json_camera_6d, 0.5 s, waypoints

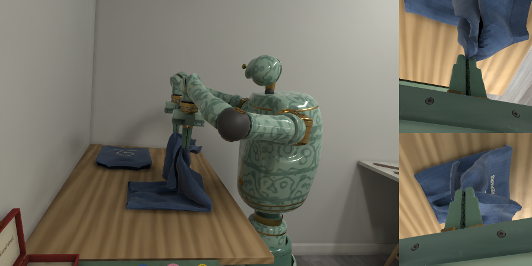R -104 -15 1357, -10 98 19, 98 6 20, 3. L -50 41 1110, -11 98 19, 98 7 20, 3. Base. Camera 1319, 11 -98 -19
{"right": {"position": [-0.104, -0.015, 1.357], "rotation": [-0.181, -0.211, 0.961, 0.978, 0.064, 0.198], "gripper": 0.003}, "left": {"position": [-0.050, 0.041, 1.110], "rotation": [-0.179, -0.206, 0.962, 0.978, 0.072, 0.197], "gripper": 0.003}, "base": [0.000, 0.000, 0.000]}

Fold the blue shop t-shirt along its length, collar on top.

{"right": {"position": [-0.077, -0.027, 1.354], "rotation": [-0.242, -0.215, 0.946, 0.965, 0.051, 0.259], "gripper": 0.001}, "left": {"position": [-0.042, 0.044, 1.102], "rotation": [-0.179, -0.206, 0.962, 0.978, 0.072, 0.198], "gripper": 0.001}, "base": [0.000, 0.000, 0.000]}
